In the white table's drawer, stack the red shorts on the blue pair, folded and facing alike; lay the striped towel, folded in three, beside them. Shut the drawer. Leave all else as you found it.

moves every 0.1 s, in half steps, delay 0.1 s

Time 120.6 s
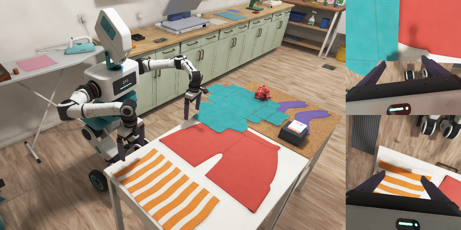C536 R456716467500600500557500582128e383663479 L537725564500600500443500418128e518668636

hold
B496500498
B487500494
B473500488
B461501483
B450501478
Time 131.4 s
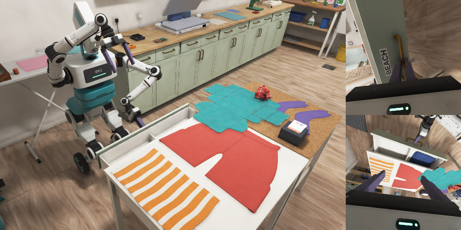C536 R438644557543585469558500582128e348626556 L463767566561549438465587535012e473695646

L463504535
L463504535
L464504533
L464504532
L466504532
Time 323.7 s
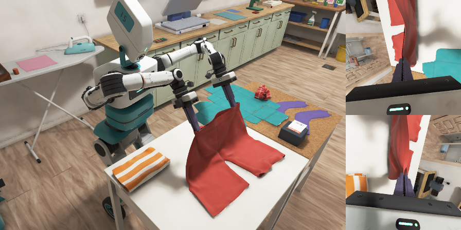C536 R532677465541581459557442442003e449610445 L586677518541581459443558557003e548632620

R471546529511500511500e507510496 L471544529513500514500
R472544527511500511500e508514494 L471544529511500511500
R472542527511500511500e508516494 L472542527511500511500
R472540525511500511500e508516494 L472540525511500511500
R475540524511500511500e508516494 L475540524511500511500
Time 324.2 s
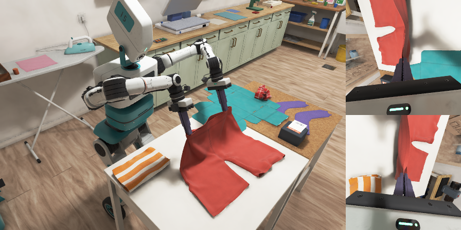C536 R524690473532589468563455437003e451613444 L578690526532589468437545563003e548634622

R477540525511500511500 L477540525509500511500
R477538525509500511500 L477538523510500509500
R478534521508500508500 L480534521510500509500
R487520511505500505500 L486520513
R495506503
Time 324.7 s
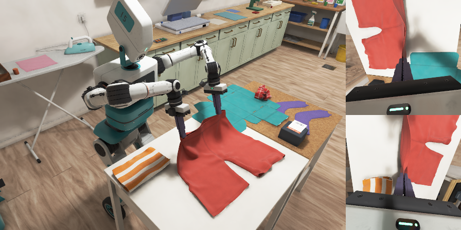C536 R518700480523594477566467433003e453617442 L571700533523594477433533567003e548637623

L500500500
R500500500502500501500
L500500500502500501500
hold
hold
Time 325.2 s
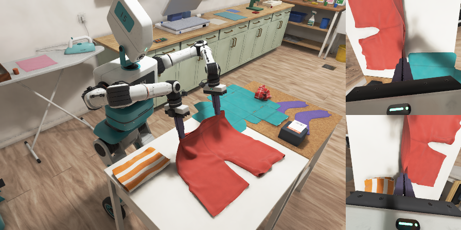C536 R517701480522595478567469432003e453618442 L571701533522595478433531567003e548637623

hold
L501500498
R502500499 L503500497 B499500500
R505500497 L505500497 B497500500
R508500494 L507498496 B495500500
R510498493 L510498493 B493500500
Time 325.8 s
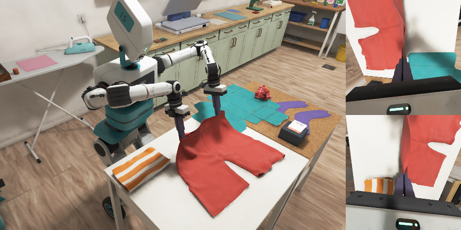C536 R518701480522595478567469432003e453618442 L571701533522595478433531567003e548637622

R513498491 L513500489 B492500500
R515500490 L518500488 B490500500
R520500487 L520500487 B488500500
R521500485 L520500487 B487500500
R523498484 L521500485 B486500501
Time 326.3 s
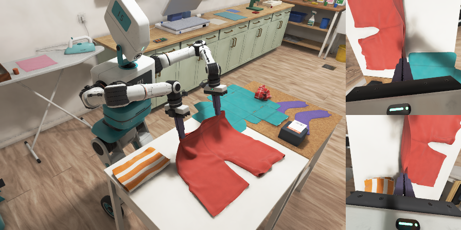C536 R518701480522595478567469432003e450620445 L571701533522595478433531567003e545637622

R525500484 L523500484e505494483 B485500501
R525500484 L526498482e505494481 B484500500
R526500482 L528498483e506496479 B484500500
R526500480 L528500483e506498479 B484500500
R526500482 L526500482e506500479 B485500500
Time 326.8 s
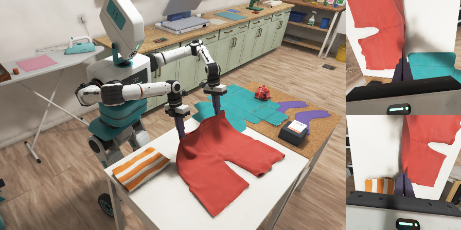C536 R518701481522595478567469432003e445622450 L571701533522595478433531567003e540636621

R525498484 L523500484e504496478 B485500500
R523500484 L523500484 B485500501
R521500483 L523498486 B486500501
R520498487 L521498485 B487500500
R520500489 L520500487 B489500500
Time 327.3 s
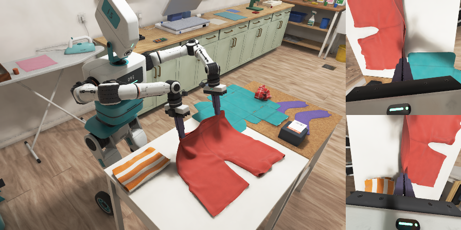C536 R518701481522595478567469433003e441624455 L571701534522595478433531567003e535635620

R515500490 L515500490 B490500500
R513500489 L513500491 B492500500
R510500493 L510500493 B493500500
R507500496 L508500494 B495500500
R505500497
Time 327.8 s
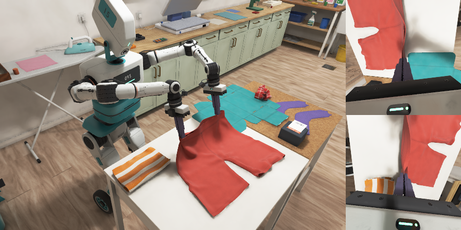C536 R518701481522595478567469433003e438625459 L571701534522595478433531567003e531636619

hold
L502500501
hold
hold
hold
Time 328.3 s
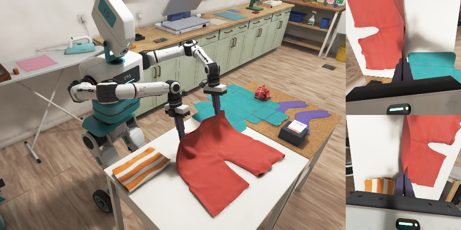C536 R518701481522595478567469433003e438625459 L571701534522595478433531567003e531636619

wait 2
R492510508 L492510508
R486522515498500499500 L485522517499500498500
R483528518497500497500 L482528520497500497500
R480530521 L481528522
R480532521499500498500 L480530521498500499500
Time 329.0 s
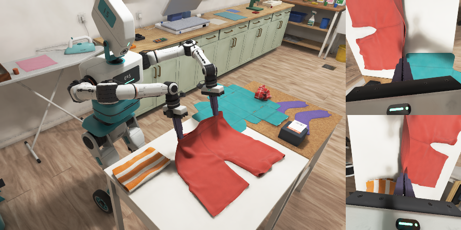C536 R515705483523594477567467433003e438626459 L568705536524594477433533567003e530638624

R479534523 L477532523499500498500
R477536525498500499500 L477534525497500497500
R477536525497500497500 L478534525
R477538525497500497500 L479534523497500497500
R477538525497500497500 L479534523
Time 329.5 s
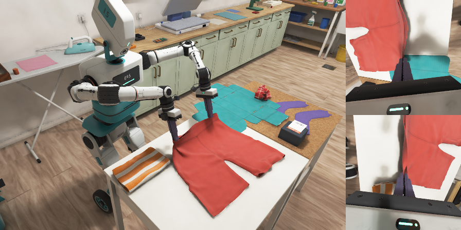C536 R509714490526593475566464434003e439628459 L562714543525593475434536566003e529642633

R477538525497500497500 L477532523497500497500
R477538525497500497500 L479532523497500497500e489512532
R477538523497500497500 L481532522495502496500e488510530
R480536521497500497500 L482530520495500496500
R480534519497500497500 L483526518497500495500
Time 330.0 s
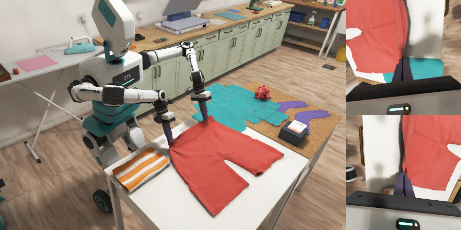C536 R503725496529591471564459435003e443630462 L557723549528591471436541565003e526646641

R482532520497500495500 L483526518499500496500
R483530518497500495500e517508519 L485524517497500497500
R486526515497500497500 L488520513
R492514508 L493512509498500499500
R497506503
